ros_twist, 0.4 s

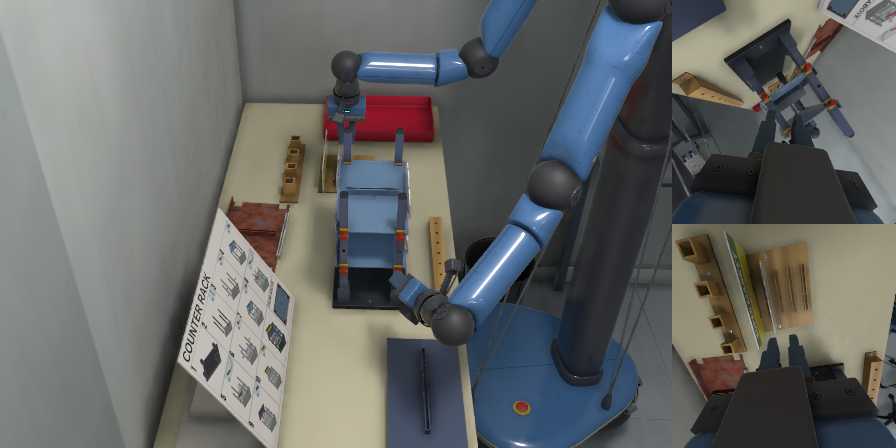R 533 -264 165, -2 -13 -99, -99 13 0, 16. L 480 304 175, 24 -90 -36, 70 -10 71, 24. Base. Camera 717 1419 1246, -7 -77 -63, -100 10 0

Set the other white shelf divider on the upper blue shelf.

right_twist: {linear: {x: 0.041, y: -0.085, z: -0.166}, angular: {x: -0.26, y: 0.07, z: -0.02}}
right_gripper: {position: 0.016}
left_twist: {linear: {x: 0.000, y: 0.000, z: 0.000}, angular: {x: 0.00, y: 0.00, z: 0.00}}
left_gripper: {position: 0.024}
cmd_vel: {linear: {x: 0.000, y: 0.000}, angular: {z: 0.000}}
